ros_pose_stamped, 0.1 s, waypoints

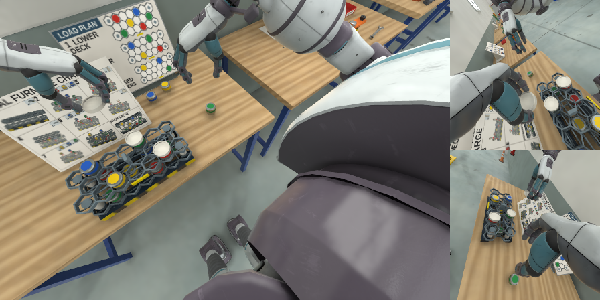R 494 -249 304, 1 0 -100, 50 87 0, 67, tips 22 14 153, 34 101 155, 9 102 155. L 587 62 315, 0 0 -100, 3 100 0, 50, tips 22 -22 153, 34 -92 154, 9 -93 154. Base. Head -38 64. Camera 109 -38 650, 34 -27 -90, -62 -79 0
right_pose: {position: {x: 0.4940, y: -0.2487, z: 0.3039}, orientation: {x: 0.258, y: 0.966, z: -0.001, w: 0.003}}
right_gripper: {position: 0.0667}
right_thumb: {thumb_x: 0.0215, thumb_y: 0.0144, thumb_z: 0.1531}
right_index: {index_x: 0.0341, index_y: 0.1013, index_z: 0.1549}
right_middle: {middle_x: 0.0091, middle_y: 0.1017, middle_z: 0.1547}
left_pose: {position: {x: 0.5871, y: 0.0616, z: 0.3148}, orientation: {x: 0.017, y: 1.000, z: 0.001, w: 0.001}}
left_gripper: {position: 0.0502}
left_thumb: {thumb_x: 0.0216, thumb_y: -0.0218, thumb_z: 0.1530}
left_index: {index_x: 0.0342, index_y: -0.0922, index_z: 0.1544}
left_middle: {middle_x: 0.0090, middle_y: -0.0925, middle_z: 0.1544}
base: {forward: 0.0000, left: 0.0000, turn_left: 0.000}
head: {pan: -0.667, tilt: 1.123}

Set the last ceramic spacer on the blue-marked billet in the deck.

right_pose: {position: {x: 0.4943, y: -0.2491, z: 0.3044}, orientation: {x: 0.257, y: 0.966, z: -0.003, w: 0.002}}
right_gripper: {position: 0.0668}
right_thumb: {thumb_x: 0.0215, thumb_y: 0.0141, thumb_z: 0.1532}
right_index: {index_x: 0.0341, index_y: 0.1016, index_z: 0.1549}
right_middle: {middle_x: 0.0091, middle_y: 0.1014, middle_z: 0.1547}
left_pose: {position: {x: 0.5734, y: 0.1121, z: 0.2932}, orientation: {x: 0.012, y: 1.000, z: 0.002, w: -0.001}}
left_gripper: {position: 0.0366}
left_thumb: {thumb_x: 0.0233, thumb_y: -0.0413, thumb_z: 0.1492}
left_index: {index_x: 0.0330, index_y: -0.0827, index_z: 0.1527}
left_middle: {middle_x: 0.0088, middle_y: -0.0839, middle_z: 0.1516}
base: {forward: 0.0000, left: -0.0002, turn_left: 0.000}
head: {pan: -0.662, tilt: 1.121}
